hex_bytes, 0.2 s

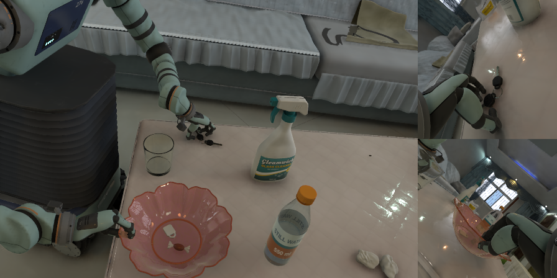R -108 621 377, 63 76 12, 75 -64 15, 0, tips 12 31 104, 17 41 105, 3 42 104. L 49 685 788, 2 100 1, -90 2 -43, 23, tips 13 -15 90, 13 -64 91, 5 -37 62. Camera 1127, 8 65 75, 99 -11 0

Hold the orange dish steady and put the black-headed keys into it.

7FF7FF7FF800800800FFF8008008008008008008008008007F97F9819800800800CA280F7D1809816831806800800800
